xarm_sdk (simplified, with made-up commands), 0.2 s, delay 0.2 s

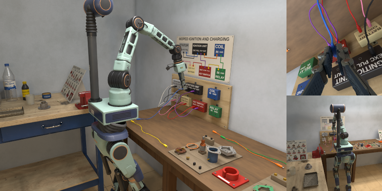R 567 35 254, 26 -11 -96, 35 94 -1, 11. Base. Camera -521 -1186 599, 50 83 -25, 86 -52 0
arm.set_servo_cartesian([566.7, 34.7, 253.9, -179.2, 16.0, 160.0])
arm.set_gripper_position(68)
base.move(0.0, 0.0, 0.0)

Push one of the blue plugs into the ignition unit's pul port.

arm.set_servo_cartesian([591.8, 68.9, 238.5, -179.7, 15.7, 179.1])
arm.set_gripper_position(39)
